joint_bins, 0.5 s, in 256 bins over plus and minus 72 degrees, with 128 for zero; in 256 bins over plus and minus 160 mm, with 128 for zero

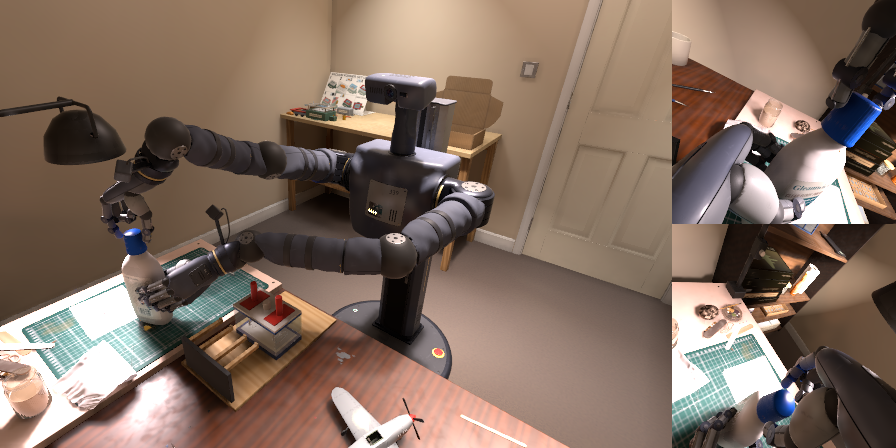R joints 106 -1 -54 16 22 -102 65, 729 -229 226, 0 0 -100, 47 -88 0, 28, tips 15 17 124, 15 76 125, 6 43 73, -10 39 64, -22 39 57. L joints 87 -5 -90 59 26 -40 142, 720 -216 105, 36 -83 -42, -92 -39 0, 40, tips 16 -18 124, 21 -73 126, 4 -73 126, -12 -72 121, -28 -68 109. Torso joints 458. Base. Camera 995 459 593, -72 -52 -47, -60 80 4

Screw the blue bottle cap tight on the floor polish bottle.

119 142 132 161 133 124 116 74 128 128 128 128 128 128 128 128 128 128 129 129 128 128 129 128 128 128 128 128 128 128 67 128 128 128 128 128 128 128 128 128 128 128 128 128 128 128 128 128 128 128
